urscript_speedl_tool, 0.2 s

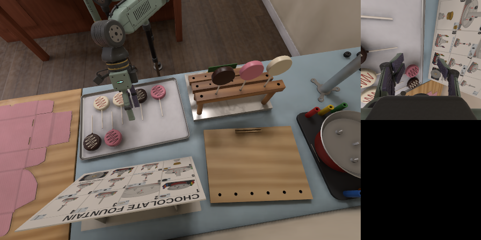R -191 548 280, 9 84 -54, 18 -55 -82, 79. Base. Camera 694, -3 92 40, 100 4 0

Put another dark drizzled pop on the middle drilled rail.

speedl(in_tool([-0.269, -0.010, 0.114, 0.74, 0.04, 0.00]), a=5)
rq_move(88)
set_base([0.000, 0.000, 0.00])
